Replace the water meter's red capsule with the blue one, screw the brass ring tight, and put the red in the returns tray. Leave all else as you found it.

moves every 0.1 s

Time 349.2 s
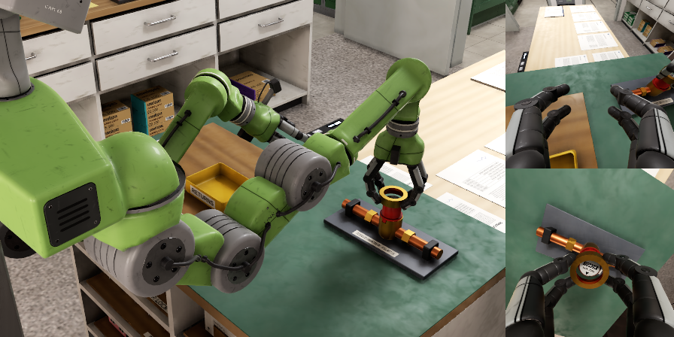C532 R568686530500600500592500460037t519473646i518526646m482526646r482473646e513641478 L520675567570562537547500412060t518538647i518462647m482462647r482538647e426688517

R505482489500511500500i502471488m502472489r502528489 L520502483
R512489479499510500500i502471489m502471489r502529489 L530503475
R520495469500510500500t498520493i502470488m502471488r502529488 L537502469
R527498460500510500500i502470488m502471488r502530488 L540503466500501500500
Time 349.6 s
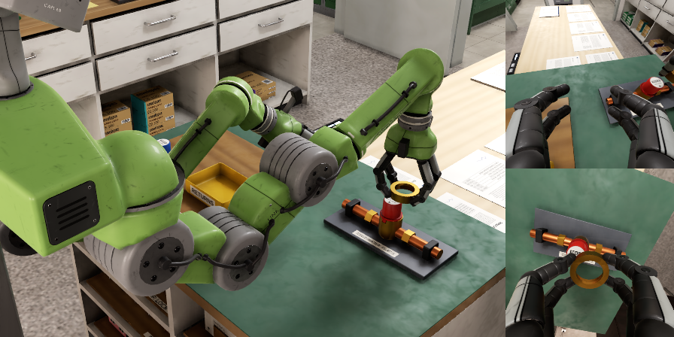C532 R573681523500600500584500446037t519473646i518526646m482526646r482473646e515638474 L533676558569562537547500412060t518538647i518462647m482462647r482538647e432686513

R529500455500510500500i502470488m502471488r502529488 L540503466
R529498455500510500500i502470488m502471488r502529488 L540503466
R527498459499509500500i502470488m502471488r502529488 L540503466
R524498464499508500500i502470488m502471488r502529488 L539503467500501499500
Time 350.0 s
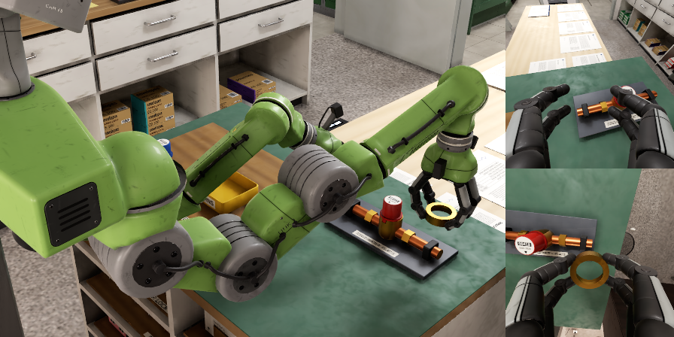C532 R587681504499600500575501434037t519473646i518526646m482526646r482474646e522638465 L551678543569562536546500411060t518538647i518462647m482462647r482538647e443680508

R517499473500507500500i502470488m502471488r502529488 L537503469
R509498483500504499500i502470488m502471488r502529488 L532503473500501499500
R502498492i502470488m502471488r502529488 L523501480
Ri502470488m502471488r502529488 L513500488
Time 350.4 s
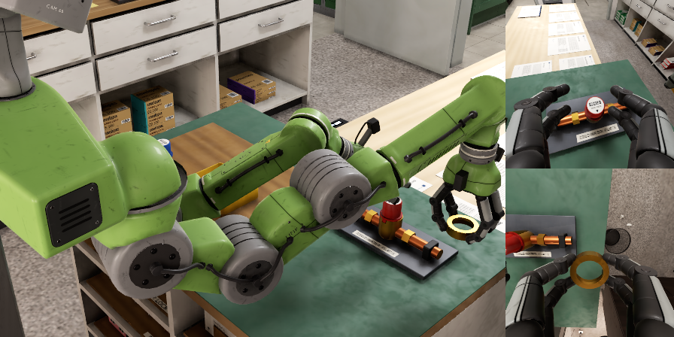C532 R592681495500600500571500429037t519473646i518526646m482526646r482474646e525637461 L566680531570562536546500411060t518538647i518462647m482462647r482538647e452674503

Ri502470488m502471488r502529488 L505499495
R497499501i502470488m502471488r502529488
R498499500500501500500i502470488m502471488r502529488
Ri502470488m502471488r502529488
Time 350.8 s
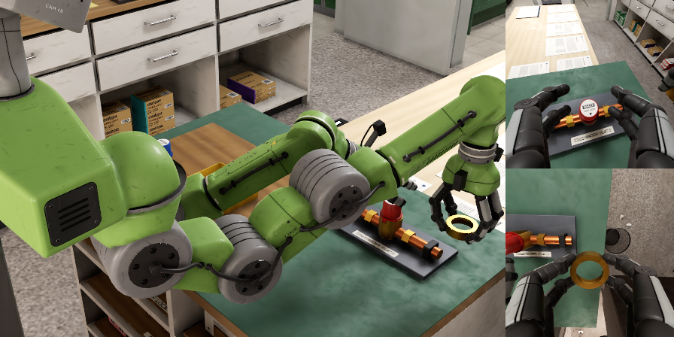C532 R592681496500600500571500429037t519473646i518526646m482526646r482474646e525637461 L567680530570562536545500411060t518538647i518462647m482462647r482538647e453673502

Ri502470488m502471488r502529488
Ri502470488m502471488r502529488
Ri502470488m502471488r502529488
R497499501i502470488m502471488r502529488
Ri502470488m502471488r502529488 L497499500
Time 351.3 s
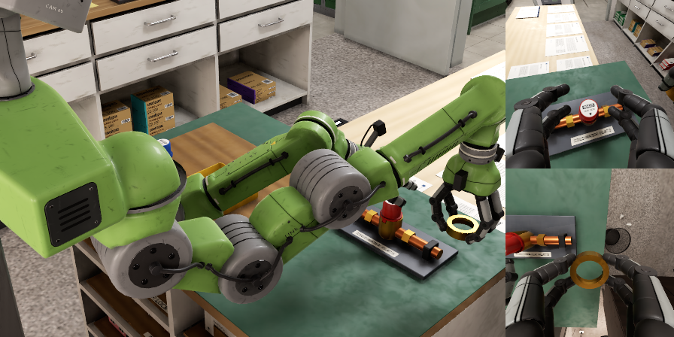C532 R592681496500600500570500429037t519473646i518526646m482526646r482474646e525637461 L567680530570562535545500411060t518538647i518462647m482462647r482538647e453674502

Ri502470488m502471488r502529488
Ri503470488m503471488r503529488
Ri503470488m503471488r503529488
Ri503470488m503471488r503529488
Ri503470488m503471488r503529488 L500501501
Ri503470488m503471488r503529488 L502504502
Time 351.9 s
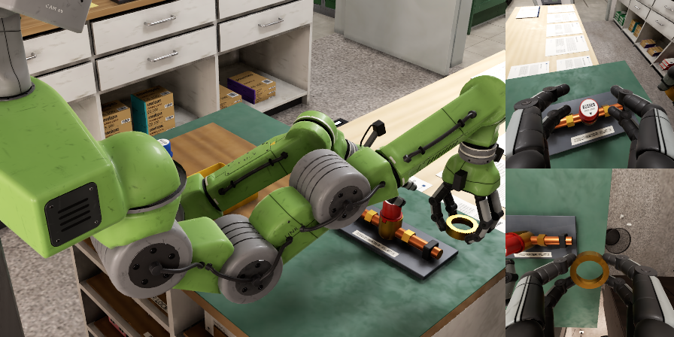C532 R592681496500600500570500429037t519473646i518526646m482526646r482474646e525637461 L567680530570562535545500411060t518538647i518462647m482462647r482538647e453674502

Ri503470488m503471488r503529488 L503510503
Ri503470488m503471488r503529488 L504517503
Ri503470488m503471488r503529488 L503518503
Ri503470488m503471488r503529488 L501514501
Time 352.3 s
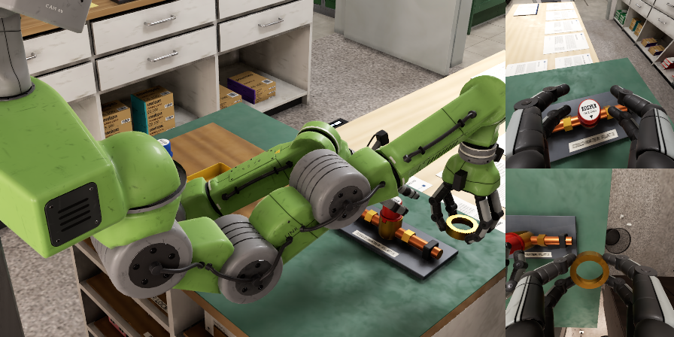C532 R592681496500600500570500429037t519473646i518526646m482526646r482474646e525637461 L569687531570562535545500411060t518538647i518462647m482462647r482538647e453675503

Ri503470488m503471488r503529488 L499508500
Ri503470488m503471488r503529488
Ri503470488m503471488r503529488
Ri503470488m503471488r503529488
Ri503470488m503471488r503529488 L498499500
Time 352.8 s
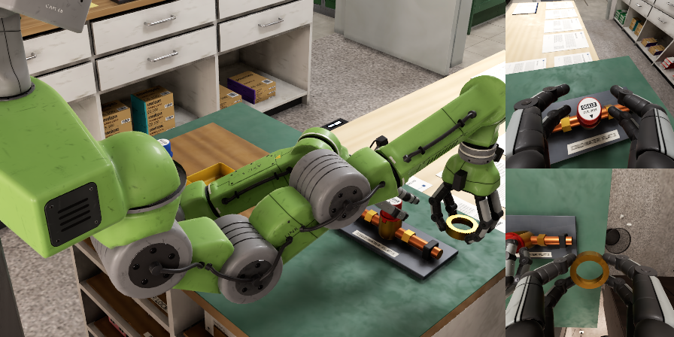C532 R592681496500600500570500429037t519473646i518526646m482526646r482474646e525637461 L570689531570562535545500411060t518538647i518462647m482462647r482538647e453676503

Ri503470488m503471488r503529488 Lm500514500r500486500
Ri503470488m503471488r503529488 Lm500510503r500490503
Ri503470488m503471488r503529488 Lm500510502r500490502
Ri503470488m503471488r503529488 Lm500511501r500489501
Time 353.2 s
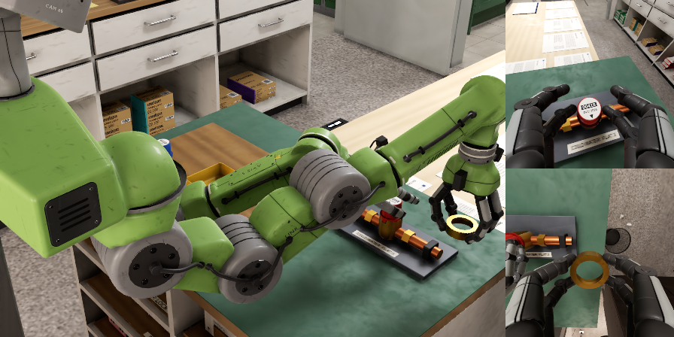C532 R592681496500600500570500429037t519473646i518526646m482526646r482474646e525637461 L570689531570562535545500411060t518538647i518462647m482473649r482527649e453676503

Ri503470488m503471488r503529488 Lm500514499r500486499
Ri503470488m503471488r503529488 Lm500514499r500486499
Ri503470488m503471488r503529488 Lm500516497r500484497
Ri503470488m503471488r503529488
Ri503470488m503471488r503529488
Ri503470488m503471488r503529488
Ri503470488m503471488r503529488
Ri503470488m503471488r503529488
Ri503470488m503471488r503529488
Ri503470488m503471488r503529488 L498496500
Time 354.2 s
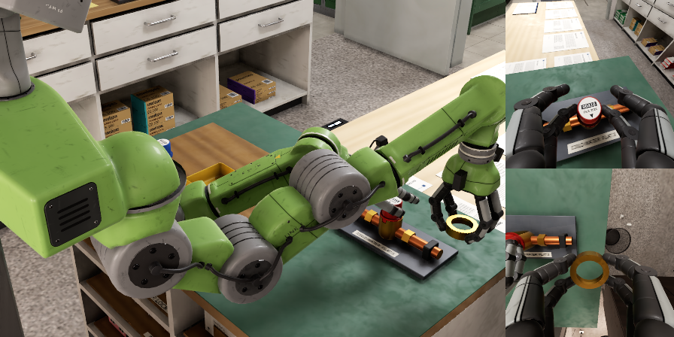C532 R592681496500600500570500429037t519473646i518526646m482526646r482474646e525637461 L570689531570562535545500411060t518538647i518462647m482476650r482524650e453676503

Ri503470488m503471488r503529488 L498489500
Ri503470488m503471488r503529488 L498480500
Ri503470488m503471488r503529488 L497473501
Ri503470488m503471488r503529488 L491474503
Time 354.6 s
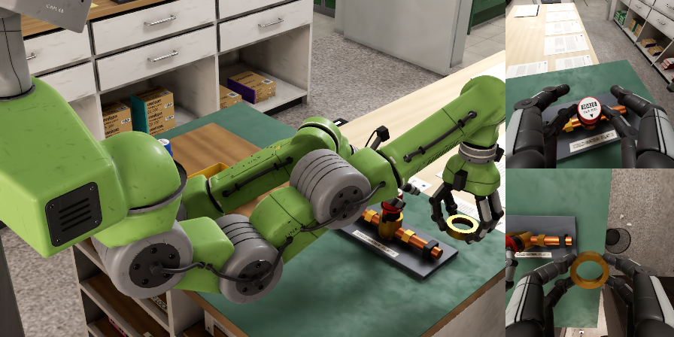C532 R592681496500600500570500429037t519473646i518526646m482526646r482474646e525637461 L569682531570562535545500411060t518538647i518462647m482476650r482524650e454673503

Ri503470488m503471488r503529488 L481482507500498500500
Ri503470488m503471488r503529488 L468491512500496500500
Ri503470488m503471488r503529488 L457496517500495500500
Ri503470488m503471488r503529488 L451499520500494500500
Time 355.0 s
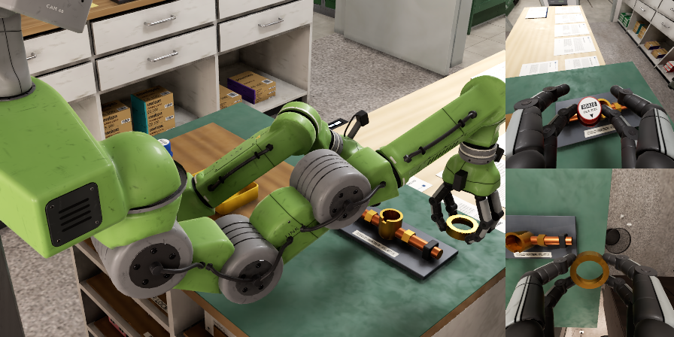C532 R592681496500600500570500429037t519473646i518526646m482526646r482474646e525637461 L557677536569562539549500413060t518538647i518462647m482476650r482524650e447677504

Ri503470488m503471488r503529488 L448500521500493500500
Ri503470488m503471488r503529488 L447500521500493501500
Ri504470488m504471488r503529488 L448500521500493501500
Ri504470488m504471488r504529488 L448500522500493501500
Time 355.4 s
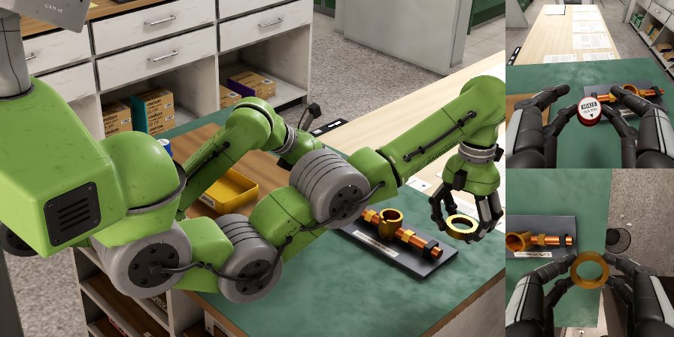C532 R592681496500600500570500429037t519473646i518526646m482526646r482474646e525637461 L535677546565561545557499418060t518538647i518462647m482476650r482524650e433685506

Ri504470488m504471488r504529488 L447500522500493501500
Ri504470488m504471488r504529488 L447500522500493501500
Ri504470488m504471488r504529488 L447500521500493500500
Ri504470488m504471488r504529488 L447500521500493500500
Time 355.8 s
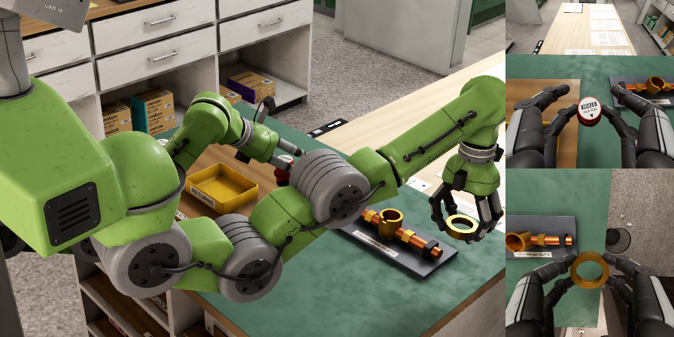C532 R592681496500600500570500429037t519473646i518526646m482526646r482474646e525637461 L512678555560561551565499424060t518538647i518462647m482476650r482524650e419690507

Ri504470488m504471488r504529488 L447501521500493501500
Ri504470488m504471488r504529488 L447501522500493501500
Ri504470488m504471488r504529488 L447500521500493501500
Ri504470488m504471488r504529488 L447500521500493501500
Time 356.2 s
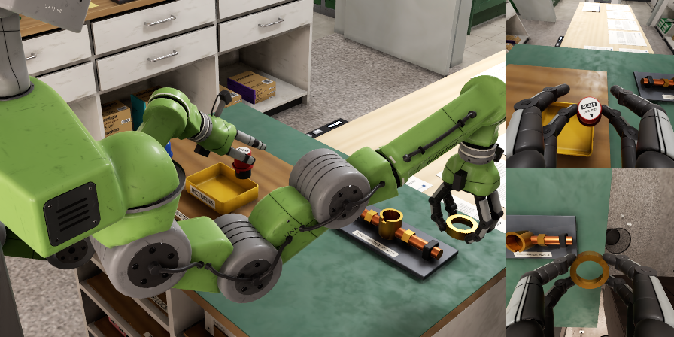C532 R592681496500600500570500429037t519473646i518526646m482526646r482474646e525637461 L490678565555562556572499430060t518538647i518462647m482476650r482524650e406694506

Ri504470488m504471488r504529488 L447500522500493500500
Ri504470488m504471488r504529488 L447501522500493500500
Ri504470488m504471488r504529488 L447500521500493501500
Ri504470488m504471488r504529488 L447501521500493501500
